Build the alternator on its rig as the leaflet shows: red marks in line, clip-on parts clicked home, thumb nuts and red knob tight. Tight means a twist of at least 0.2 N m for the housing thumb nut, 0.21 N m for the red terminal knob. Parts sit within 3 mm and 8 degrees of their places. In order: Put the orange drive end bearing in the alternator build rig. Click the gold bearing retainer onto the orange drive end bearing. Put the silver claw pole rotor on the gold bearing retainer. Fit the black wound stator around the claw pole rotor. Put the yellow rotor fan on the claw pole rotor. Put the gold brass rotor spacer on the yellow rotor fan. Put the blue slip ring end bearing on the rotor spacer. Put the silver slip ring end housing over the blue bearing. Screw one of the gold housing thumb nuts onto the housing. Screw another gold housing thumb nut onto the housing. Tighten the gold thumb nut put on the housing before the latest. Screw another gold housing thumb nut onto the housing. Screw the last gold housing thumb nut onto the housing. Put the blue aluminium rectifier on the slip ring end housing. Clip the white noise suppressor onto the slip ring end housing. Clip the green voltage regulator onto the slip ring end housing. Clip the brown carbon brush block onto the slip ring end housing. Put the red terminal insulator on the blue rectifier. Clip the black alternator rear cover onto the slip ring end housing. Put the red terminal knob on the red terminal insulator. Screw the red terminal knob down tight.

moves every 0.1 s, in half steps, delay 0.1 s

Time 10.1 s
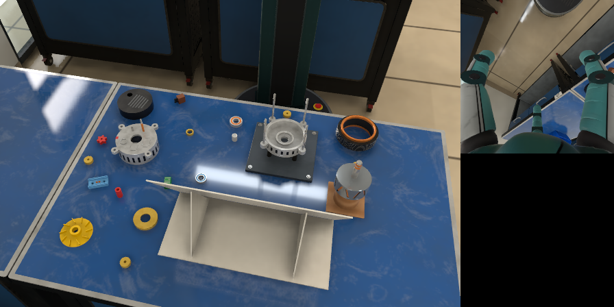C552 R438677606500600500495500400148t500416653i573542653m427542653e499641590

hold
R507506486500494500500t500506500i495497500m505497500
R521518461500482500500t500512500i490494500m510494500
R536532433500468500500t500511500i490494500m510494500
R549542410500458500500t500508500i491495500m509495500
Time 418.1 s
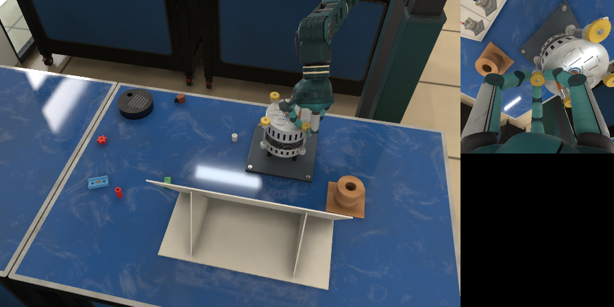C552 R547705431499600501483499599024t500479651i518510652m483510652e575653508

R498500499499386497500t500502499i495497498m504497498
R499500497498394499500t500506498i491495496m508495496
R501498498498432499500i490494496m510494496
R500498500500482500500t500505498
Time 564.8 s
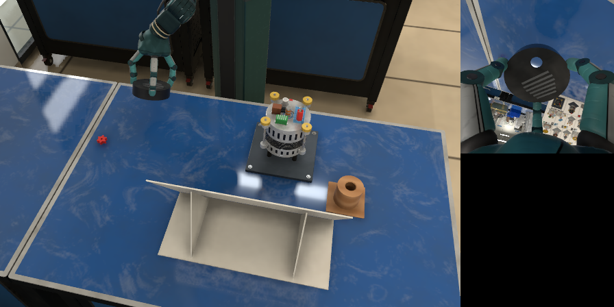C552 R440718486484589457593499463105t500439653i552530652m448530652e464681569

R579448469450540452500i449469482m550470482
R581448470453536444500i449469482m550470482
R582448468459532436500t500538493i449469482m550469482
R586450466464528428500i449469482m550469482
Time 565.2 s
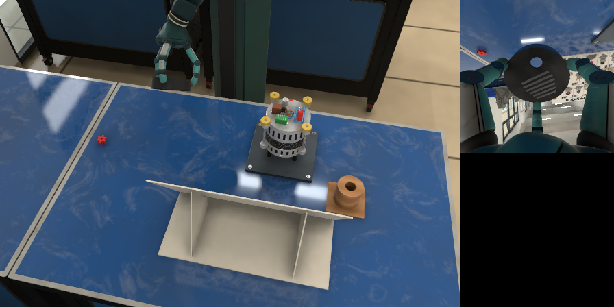C552 R459705478494569428567449446105t500439653i552530652m448530652e461681570

R587448465471526422500t500538494i449468483m550469483
R588446463477522419500i449468483m550469483
R590446460489520416500i450469483m550470483
R594444457502520412500i450468483m550470483
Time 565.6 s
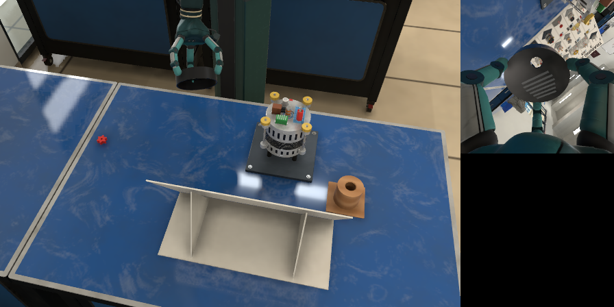C552 R475695472509553416525417450105t500439653i552530652m448530652e461681568

R597442457513520412500i450468483m550469483
R598444455523518416500i450468483m550469483
R598444455531520422500i450468483m550469483
R594446457538522429500i450468483m550469483
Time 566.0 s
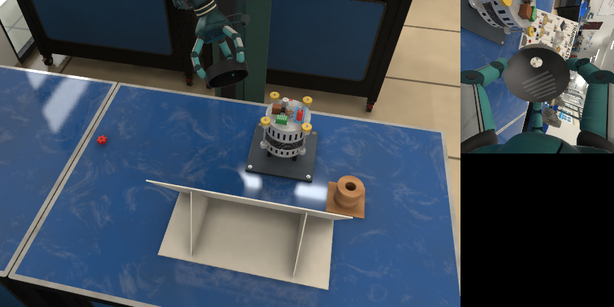C552 R498682462528548417459428444105t500439653i552530652m448530652e464682553

R590454460549524442500i450468483m550469483
R587462460557526454500i450468483m550469483
R582468461561530467500i450468483m550469483
R578474463563532475500i450468483m550469483
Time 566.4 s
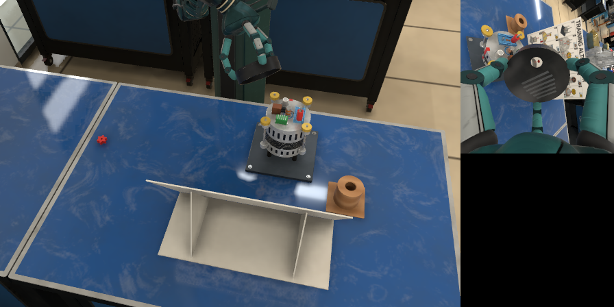C552 R516674454534564431426473438105t500439653i552530652m448530652e470679531

R570488468564532488500i450468483m549469483
R561500471562532501500i450468483m549469483
R549510478561528513500i450468483m549469483
R540516481560524521500i450467483m549469483
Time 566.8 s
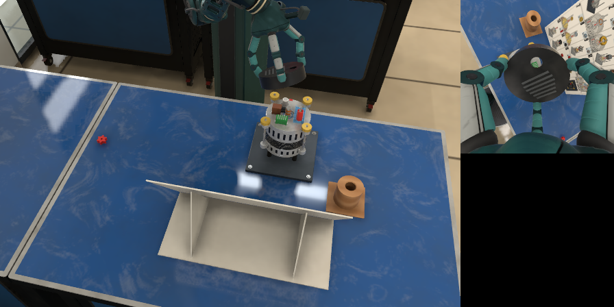C552 R530673448524588460412502453105t500439653i552530652m448530652e481668510

R530518484553520526500i450467483m549469483
R525520485544516525500i450467483m549469483
R518534491531512519500i450467483m549469483
R511552495521508512500i450467483m549469483
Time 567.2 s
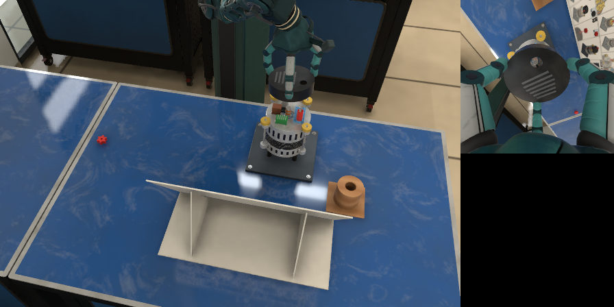C552 R536678445504600493406502467105t500439653i552530652m448530652e491654496

R503568499i450467483m549469483
R500572500502500501500i450467483m549469483
R499562502i451467483m549469483
R500542500i451467483m549468483
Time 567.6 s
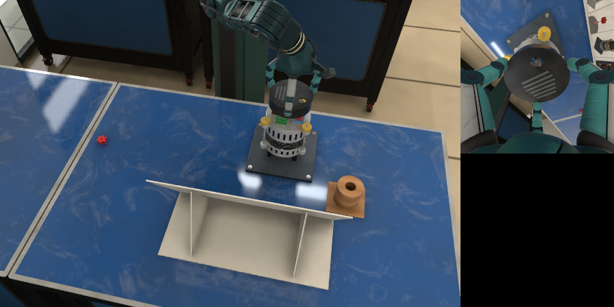C552 R537690445500600500405500469105t500439653i552530652m448530652e492653496

R500522500i451467483m549468483
Ri451467483m549468483
Ri451467483m549468483
Ri451467483m549468483
Ri451466483m549468483
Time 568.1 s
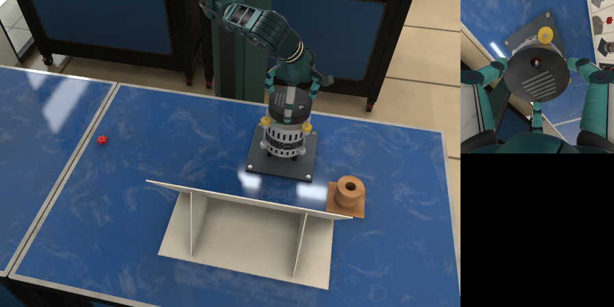C552 R537696445500600500405500469105t500439653i552530652m448530652e492654497

Ri451466483m549468483
Ri451466483m549468483
R499502502i451466483m549468483
R497506501i451466483m549468483
R498512499i451466483m549468483
R500514500i451466483m549468483
R500512500i451466483m549468483
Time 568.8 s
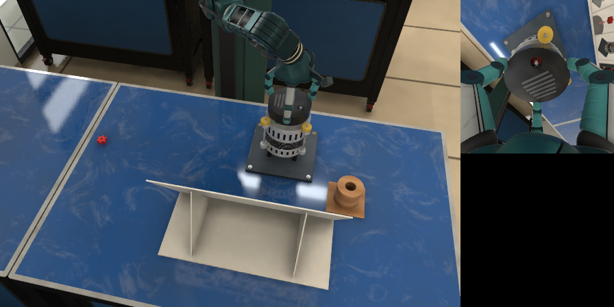C552 R537698445500600500405500469105t500439653i552530652m448530652e492655497

R500508500i451466483m549468483
R499508502i451466483m549468483
R499506502i451466483m549468483
Ri451466483m549468483
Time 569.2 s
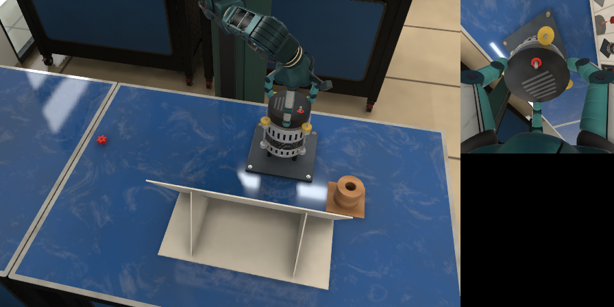C552 R537700445500600500405500469105t500439653i552530652m448530652e491655498

Ri451466483m548468483
Ri451466483m548468483
Ri451466483m548468484
Ri451466483m548468484
Ri451466483m548468484
Ri451466482m548468483
R499498502i451466482m548468483
Ri451466482m548468483
Ri451466483m548468484
Ri452466483m548468484
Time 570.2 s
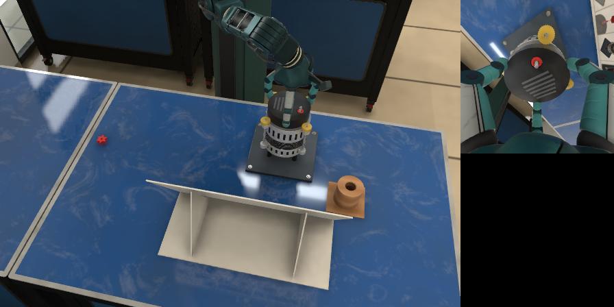C552 R536700445500600500405500469105t500439653i552530652m448530652e491656498

Ri452466483m548468484
R500502500i451466483m548468484
Ri451465483m548468484
R500502500i451465483m548468484
Ri451465483m548468484
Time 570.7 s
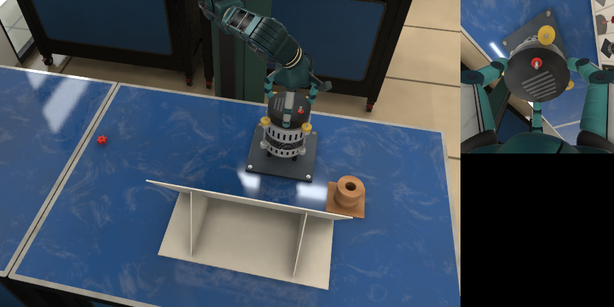C552 R537701445500600500405500469105t500439653i552530652m448530652e491656498

Rt500539493i451465482m548468483
Ri451465482m548468483
Ri451465483m548468484
R500504500i452465483m548468484
R500506500i452465483m547468484
R499510502i452465483m547468484
R499512502i452465483m547468484
R499516502i452465483m547468484
